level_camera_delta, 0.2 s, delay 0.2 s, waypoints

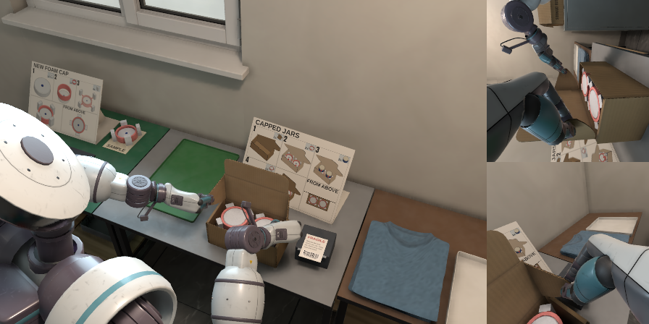R 113 1185 963, 10 72 69, 99 -5 -9, 0, tips 21 47 153, 25 67 156, 8 55 81. L -150 1185 1092, 59 50 63, -79 19 59, 0, tips 21 -44 154, 25 -63 154, 9 -55 81. Base. Camera 1376, -2 68 73, 100 2 0

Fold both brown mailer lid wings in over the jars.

R471503511506533500500t501507498i502492498m500500500 L526501484496467499501t501492498i500500499m500500500 B500500500
